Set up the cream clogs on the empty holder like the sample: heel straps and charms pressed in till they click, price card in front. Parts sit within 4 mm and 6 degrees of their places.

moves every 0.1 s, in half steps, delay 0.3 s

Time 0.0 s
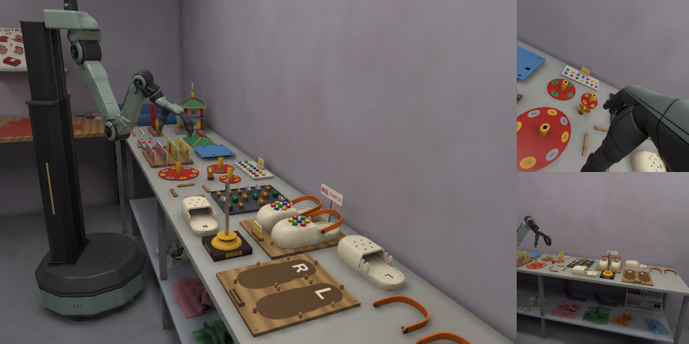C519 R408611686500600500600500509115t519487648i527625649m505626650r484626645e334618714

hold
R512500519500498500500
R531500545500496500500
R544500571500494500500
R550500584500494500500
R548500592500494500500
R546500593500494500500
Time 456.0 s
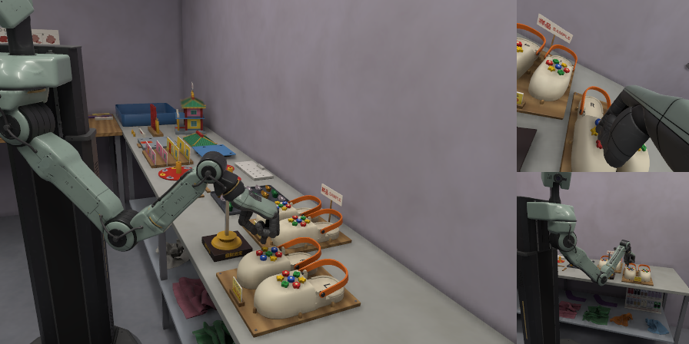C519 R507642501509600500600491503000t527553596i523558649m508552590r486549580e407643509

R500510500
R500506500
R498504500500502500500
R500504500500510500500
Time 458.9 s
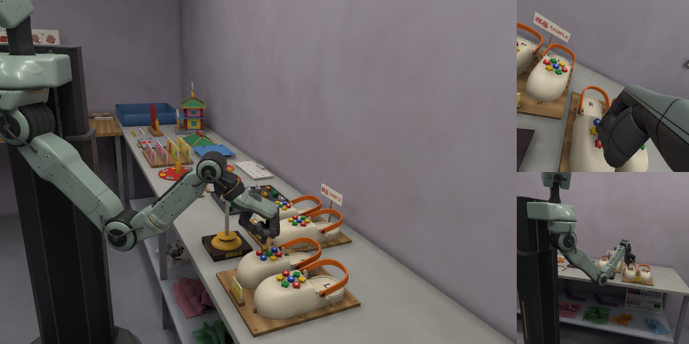C519 R507642500509600500600491502000t527553596i523558649m508552590r486549580e407643508

R500512500
R500506500
R500502500500502500500
R500502500500510500500
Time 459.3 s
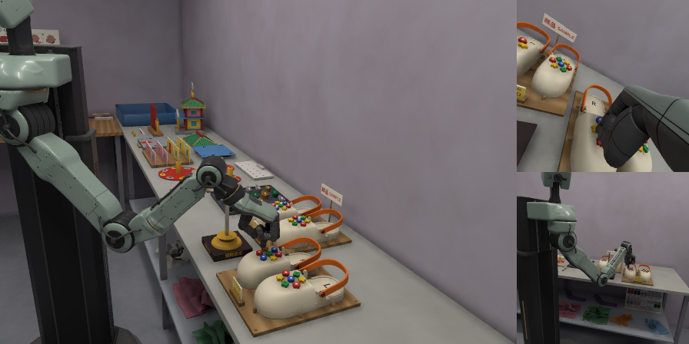C519 R507645500509600500600491504000t527553596i523557649m508552590r486549580e406644508

R498502502500518500500
R498502502500522500500i500501500
R500502502500524500500
R500500502500522500500
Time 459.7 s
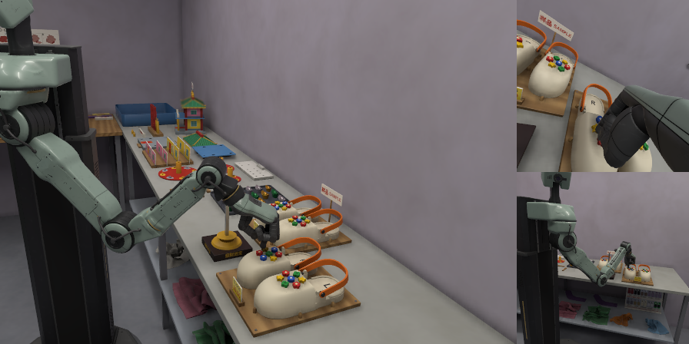C519 R507645500509600499600491497000t527553596i523557649m508552590r486549580e406644509

R500500502500520502500i499502501
R498500502500514502500
R500498502
R500488500i500501500
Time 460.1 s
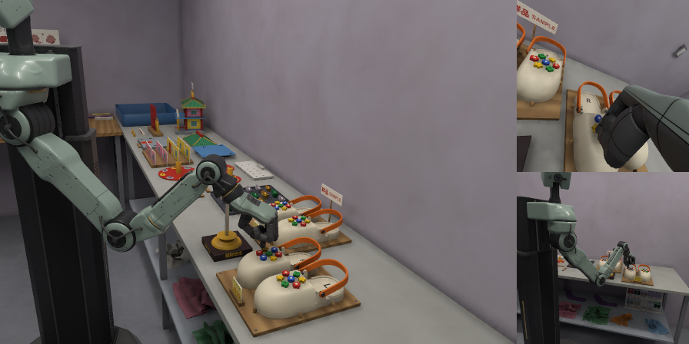C519 R507645500509600498598491480000t527552597i523557649m508552590r486549580e406645512

R500476500
R500478500i500499500
R500490500
hold
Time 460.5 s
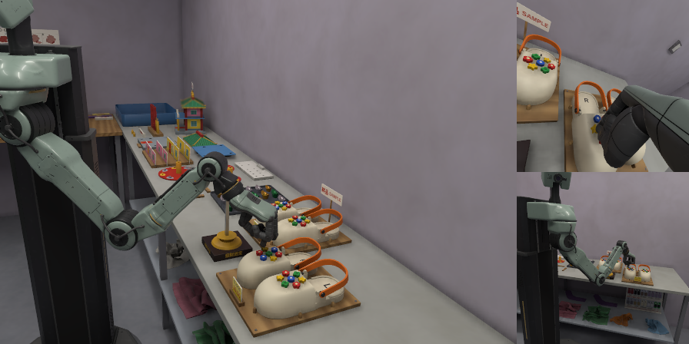C519 R507642500508600498597492478000t527553596i523558649m508552590r486549580e407644513

hold
hold
R503502496500492498500
R506504493500484498500
R506506493500482500500
